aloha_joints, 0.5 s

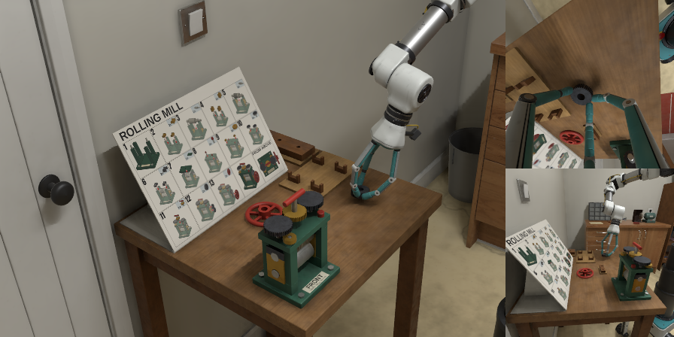R joints 67 71 -107 117 -132 42 141, 396 -254 34, 33 16 -93, -25 96 8, 29, tips 0 -45 201, 9 4 200, -8 4 200. Torso joints 531. Base. Camera 198 1083 972, 28 -79 -54, -95 -30 -6
[1.178, 1.236, -1.876, 2.045, -2.311, 0.741, 2.455, 0.17, 0.000, -0.045, 0.201, 0.009, 0.004, 0.200, -0.008, 0.004, 0.200, 0.531, 0.000, 0.000, 0.000]

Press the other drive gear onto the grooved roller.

[1.051, 1.274, -1.832, 1.910, -1.764, 0.291, 2.772, 0.08, 0.000, -0.025, 0.198, 0.005, -0.010, 0.196, -0.005, -0.009, 0.196, 0.532, 0.000, 0.000, 0.000]
